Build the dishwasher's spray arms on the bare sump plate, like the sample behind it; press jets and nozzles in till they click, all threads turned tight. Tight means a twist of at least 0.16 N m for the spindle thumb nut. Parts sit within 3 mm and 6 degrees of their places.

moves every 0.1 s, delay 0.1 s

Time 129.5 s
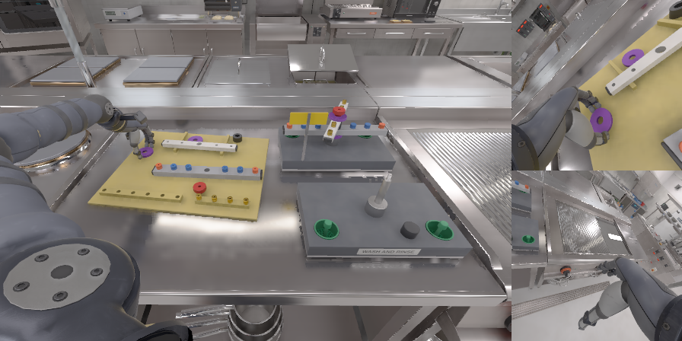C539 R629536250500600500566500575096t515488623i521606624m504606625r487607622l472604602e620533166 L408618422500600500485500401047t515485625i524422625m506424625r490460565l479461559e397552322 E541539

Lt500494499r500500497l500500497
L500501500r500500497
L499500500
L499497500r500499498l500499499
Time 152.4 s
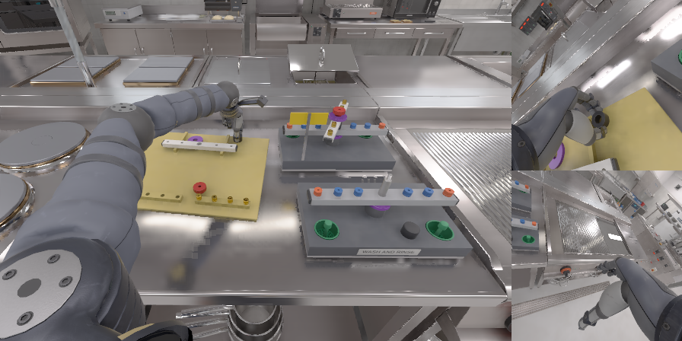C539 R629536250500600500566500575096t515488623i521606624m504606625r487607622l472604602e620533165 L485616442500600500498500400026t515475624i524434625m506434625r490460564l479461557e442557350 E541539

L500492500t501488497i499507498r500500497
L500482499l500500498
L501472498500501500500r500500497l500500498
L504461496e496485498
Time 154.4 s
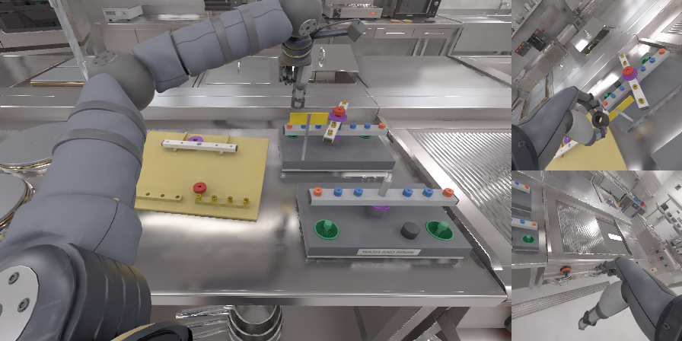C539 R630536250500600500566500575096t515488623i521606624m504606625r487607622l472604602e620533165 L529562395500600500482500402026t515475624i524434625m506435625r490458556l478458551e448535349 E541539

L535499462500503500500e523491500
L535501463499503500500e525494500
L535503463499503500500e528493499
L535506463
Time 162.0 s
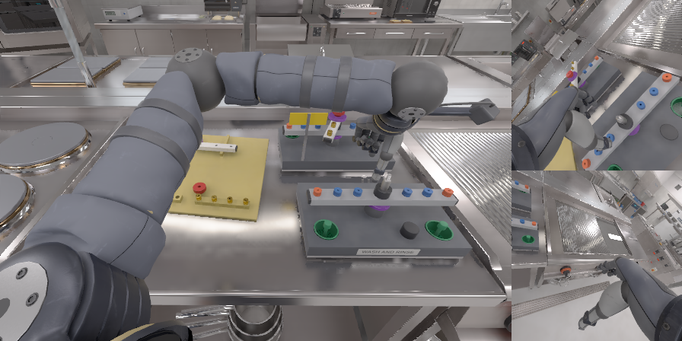C539 R629536250500600500566500575096t515488623i521606624m504606625r487607622l472604602e620533165 L562579356500600500473500404047t515496625i516413625m506456574r490459566l479461560e477534348 E541539

L456498529t500488500i500511500e455505504
L457500528500499500500t500489500i500505500e455505501
L456502528500498500500t500501500i500502500
L456503528t500497499i500508499m500500498r500500498l500500499
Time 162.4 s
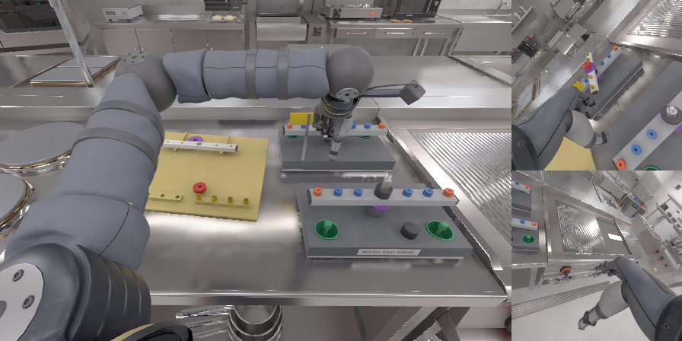C539 R630536250500600500566500575096t515488623i521606624m504606625r487607622l472604602e620533165 L540578370501600500476500403030t515485625i516424626m506456574r490459566l479461560e452537350 E541539

L457503528500498501500i500501500m500501500r500501500l500499500
L457504528l500500501
L457505528500498500500t500498500m500500501r500500501l500500501
L457506528500498500500e465508489
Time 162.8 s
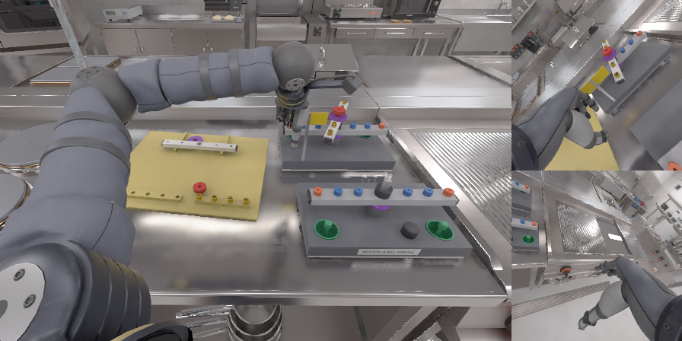C539 R629536250500600500566500575096t515488623i521606624m504606625r487607622l472604602e620533165 L523580381500600500478500403026t515482624i516425625m506457574r490460566l479461560e439541348 E541539

L456507528500498500500
L457507528500498500500
L457509528500498500500
L457510528500498500500
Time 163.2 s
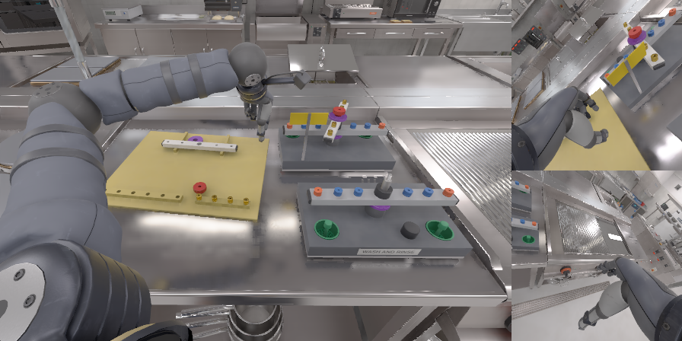C539 R630536250500600500566500575096t515488623i521606624m504606625r487607622l472604602e620533166 L504583394500600500481500402026t515481624i516425625m506457574r490460566l479461560e425545343 E541539

L457510527500498500500
L458511527501498500500
L458511528501498500500
L458513527
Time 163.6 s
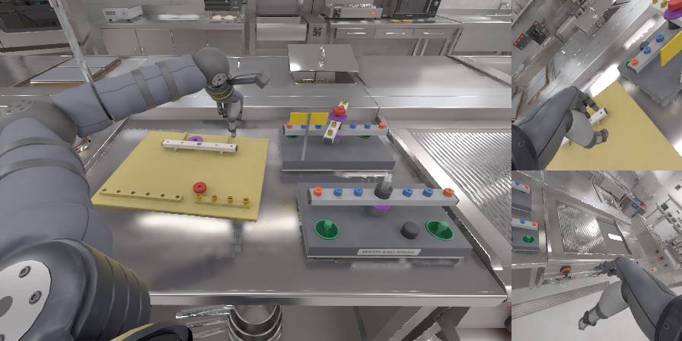C539 R630536250500600500566500575096t515488623i521606624m504606625r487607622l472604602e620533165 L485588406500600500484500401026t515481624i516425625m506457574r490460566l479461560e415549337 E541539

L458515527500498500500
L459517527
L460519526501498500500
L462523524
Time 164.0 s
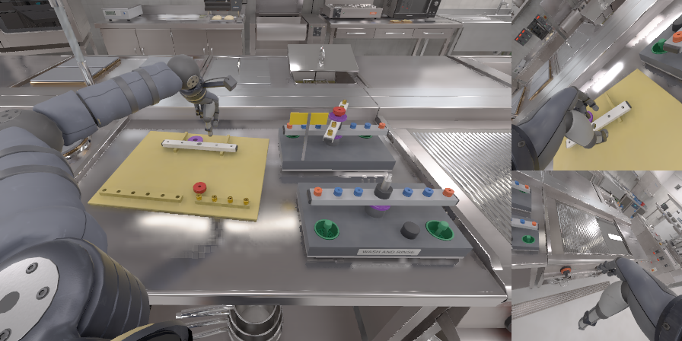C539 R630536250500600500566500575096t515488623i521606624m504606625r487607622l472604602e620533165 L464596420500600500486500401026t515481624i516425625m506457574r490460566l479461560e409552333 E541539

L466527521500499501500
L477527515
L489523508501499500500
L497513502
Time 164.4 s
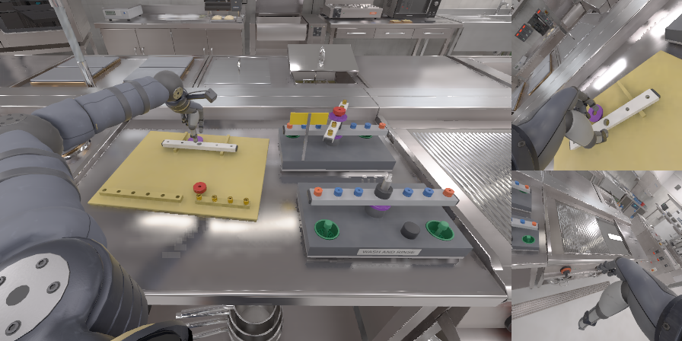C539 R630536250500600500566500575096t515488623i521606624m504606625r487607622l472604602e620533165 L454606427500600499487499401026t515481624i516425626m506457574r490460566l479461560e409554333 E541539

L499504500
L500500499500500500500
hold
L500501500t500496500i500504500
L501508500t500495500i500505500
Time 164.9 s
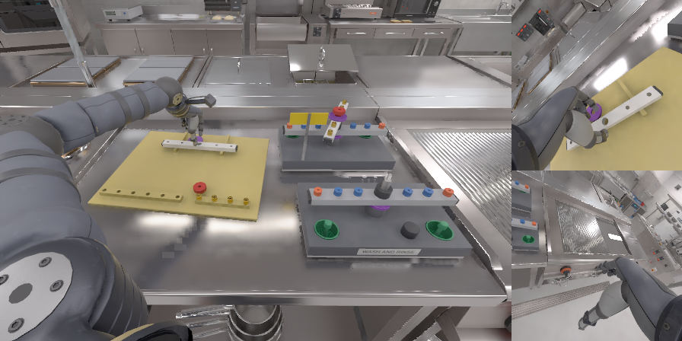C539 R630536250500600500566500575096t515488623i521606624m504606625r487607622l472604602e620533166 L453608427500600500488500401026t515481624i516425626m506457574r490460566l479461560e409554333 E541539

L502514499i500505500
L502514499t499496500i499505500
L501510499t499497500i499505500
L500505499t500497500i500505500
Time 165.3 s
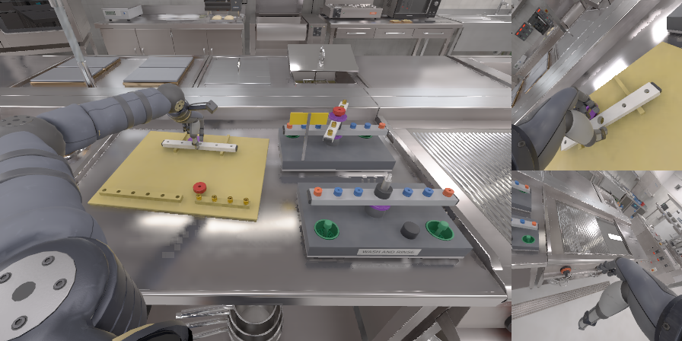C539 R629536250500600500566500575096t515488623i521606624m504606625r487607622l472604602e620533165 L454613427500600500488500401018t515476624i515430626m506457574r490460566l479461560e410555334 E541539

Lt500496500i500506500
Lt500496500i500506500
Lt500501500i500502499
Lt501494499i501507498m500500499r500500499l500500499
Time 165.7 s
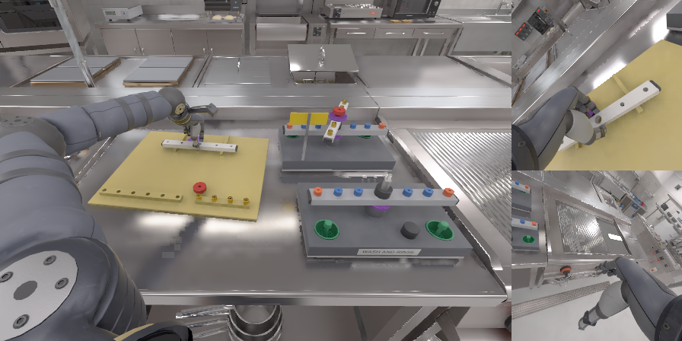C539 R629536250500600500566500575096t515488623i521606624m504606625r487607622l472604602e620533165 L454614426500600500488500401013t515474625i515435626m506457574r490460566l479461560e410555334 E541539

Lt501487497i502513496m500500497r500500497l500500497
Lt502481495i503517495l501500497
L500499500m500500497r500500497
L500497500t502481494i503517494m500500497r500500497l501499497
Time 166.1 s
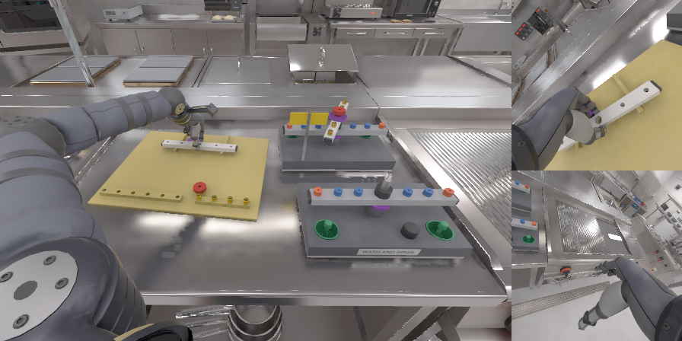C539 R629536250500600500566500575096t515488623i521606624m504606625r487607622l472604602e620533165 L454615426500600500488500401011t515473624i515437625m506456572r491460564l479461558e410555334 E541539

L501493499m500500497
L504489493t501482495m500500497r500500497l500500498
L508487485t501483495m500500497r499500497l500500498
L514491473
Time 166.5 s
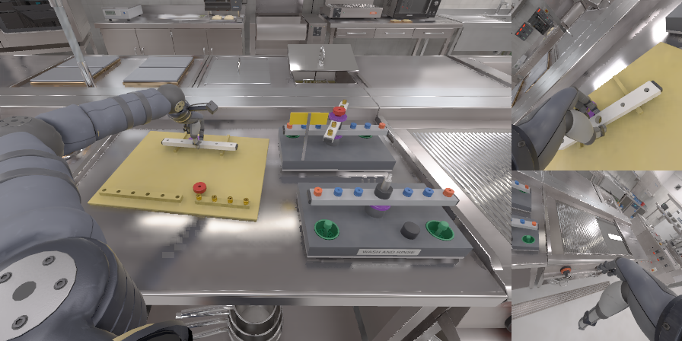C539 R630536250500600500566500575096t515488623i521606624m504606625r487607622l472604602e620533165 L454612425500600500488500401011t515472624i516437626m506456568r491460561l479460555e409555333 E541539

L520497462t502483495m500500497r500499497l500499498
L523502458
L523505458m500500497l500499498
L523509459
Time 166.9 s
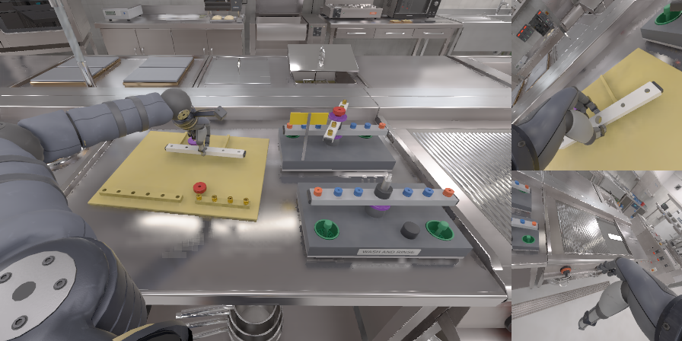C539 R630536250500600500566500575096t515488623i521606624m504606625r487607622l472604602e620533166 L462610410500600501488501401011t515472624i516437626m506456565r490459557l479459552e403555328 E541539

L521512462m500499498r499499499l500499499
L515514472
L508515484
L503510493r500498499
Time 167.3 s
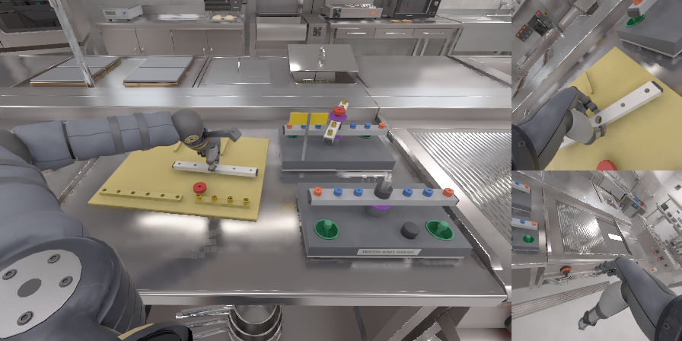C539 R629536250500600500566500575096t515488623i521606624m504606625r487607622l472604602e620533166 L471616394500600501488501401011t515472624i516437626m506455562r490458556l478458551e401555325 E541539

L501503498499500500500
hold
hold
Lt501491498i501509498
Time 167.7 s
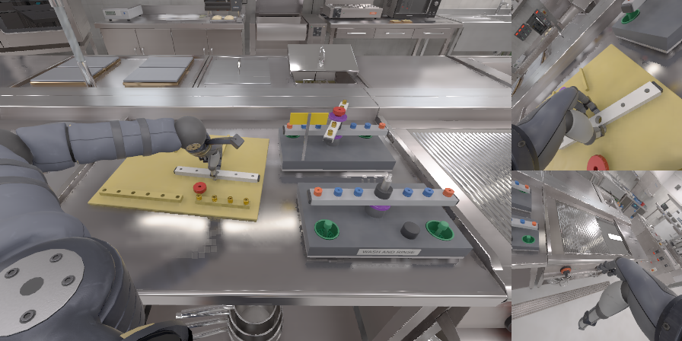C539 R629536250500600500566500575096t515488623i521606624m504606625r487607622l472604602e620533165 L472618393500600500488500401011t515472624i516437626m506455562r490457556l478458551e401555325 E541539

L500500500t500499500i500501500
L500499500t500501500i500498500
L500497500t500502500i500497500
L501491500t500503500i500496500
L502484497t500507500i500492500m500501503r500502502l500501501
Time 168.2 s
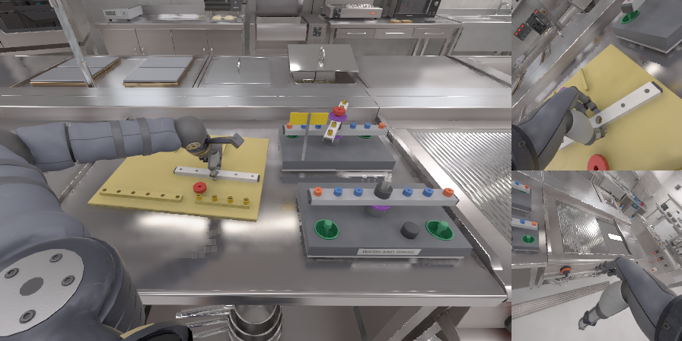C539 R630536250500600500566500575096t515488623i521606624m504606625r487607622l472604602e620533165 L472617393500600500488500401015t515475625i516434626m506455562r490457556l478458551e401555325 E541539

L506482484t500506500m500501507r500503504l501503503
L512483471500501500500t500503500m500502507r500502507l500501504
L516485463500502500500i499499500m500500506l500501503
L518488460m500500505r500500503l500499504
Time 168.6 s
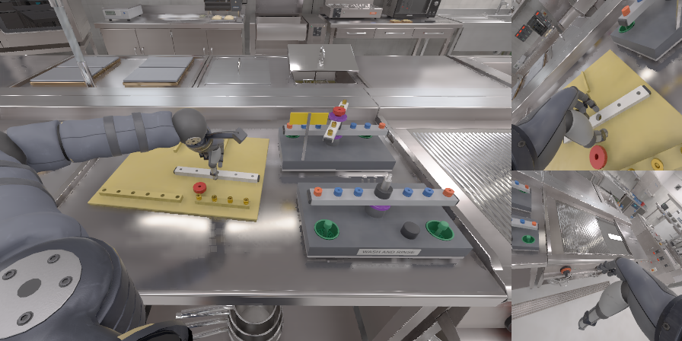C539 R630536250500600500566500575096t515488623i521606624m504606625r487607622l472604602e620533165 L475610386500600500487500401024t515480624i516427626m506457569r490460560l478460554e399554324 E541539

L517492460500501500500r500500502
L516496463r500500502
L512502472499501500500m500500501r500500502l500500501
L508507483r500500502
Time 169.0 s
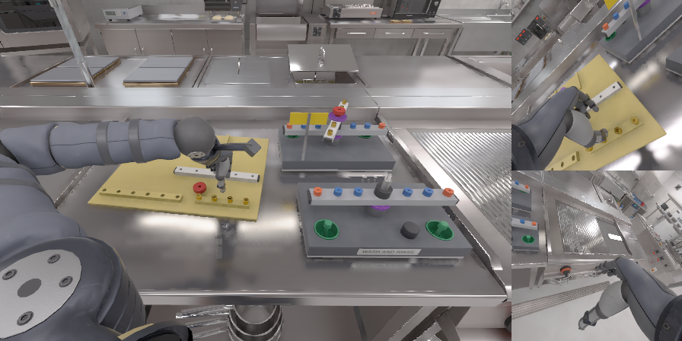C539 R630536250500600500566500575096t515488623i521606624m504606625r487607622l472604602e620533166 L482606369500600501486501401024t515480625i515427626m507457573r490460564l478459557e399554324 E541539

L504506492l500501501
hold
hold
hold
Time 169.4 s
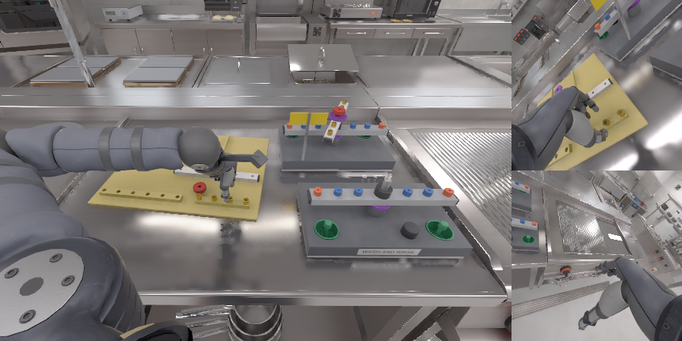C539 R629536250500600500566500575096t515488623i521606624m504606625r487607622l472604602e620533165 L484608364500600500485500401024t515480625i515427626m507457574r490460566l478460559e400554325 E541539

L499508500t500494500i500507500l501501501
L499515499
L500514499t500495500i500507500
L500510499t500495500i500507500
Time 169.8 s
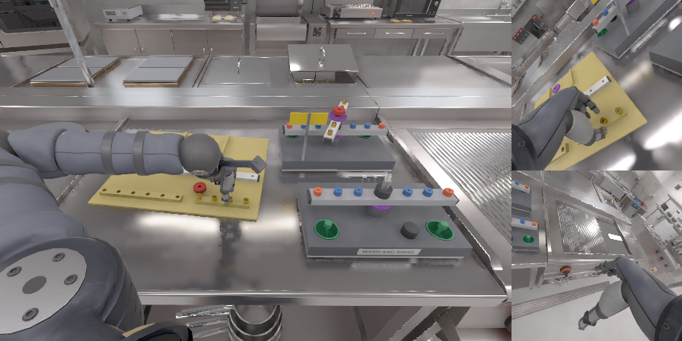C539 R629536250500600500566500575096t515488623i521606624m504606625r487607622l472604602e620533165 L484612363500600499485499401016t515475625i515432626m507457574r490460566l479461560e400554325 E541539

L500505500t500495500i500507500
Lt500495500i501507500
Lt500495500i501508500
Lt500495500i501507500
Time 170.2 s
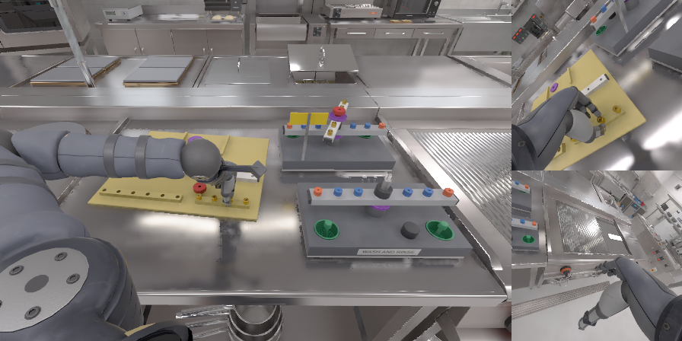C539 R630536250500600500566500575096t515488623i521606624m504606625r487607622l472604602e620533165 L484614363500600500485500401005t515469625i516442626m507457574r490460566l479461560e401554325 E541539

Lt500495500i501508499
Lt500498499i501505498
Lt501493498i502510497m500500499r500500499l500500499
Lt501487496i502515495m500500497r500500497l500500497
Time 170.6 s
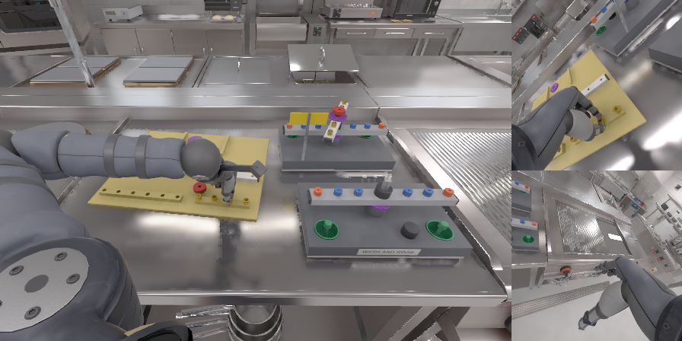C539 R629536250500600500566500575096t515488623i521606624m504606625r487607622l472604602e620533165 L484614364500600500485500401003t515468625i516444626m507457574r490460566l479461560e401554325 E541539

Lt502484495i503517494l501500497
Li503517493m500500497r500500497l501499497
L500497499m500500497r500500497l501499497
L500494500m500500497
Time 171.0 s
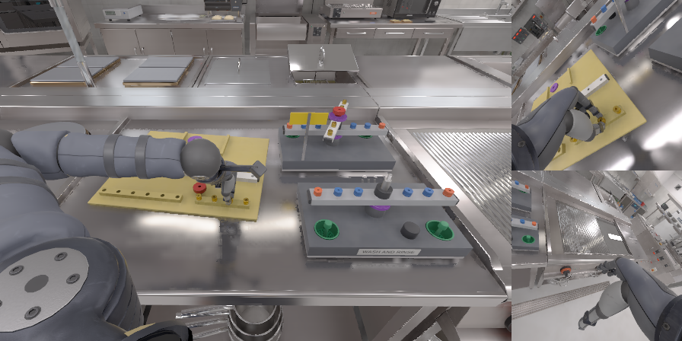C539 R629536250500600500566500575096t515488623i521606624m504606625r487607622l472604602e620533165 L484614364500600500485500401001t515467624i517445626m507457570r490460562l479461556e401554325 E541539

L500488507m500500497r500500497l500500498
L501485515
L503487529i502515494m500500497r500499497l500500498
L504491541
